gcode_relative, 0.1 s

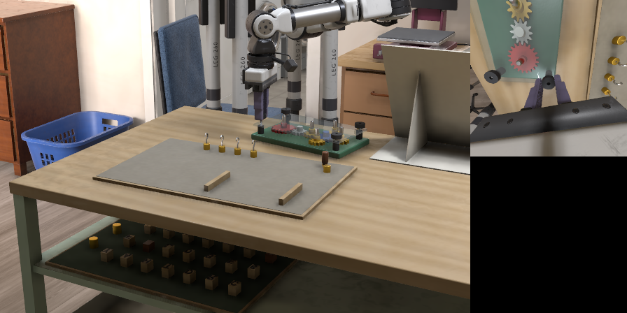R 584 -275 70, 0 0 -100, 74 -67 0, 24. Base. Camera 2339 -992 604, -89 33 -32, 35 94 -1

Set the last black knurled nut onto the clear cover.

G91 G1 X-0.2 Y0.1 Z-2.9 A0.0 B0.0 C0.0 S0.1
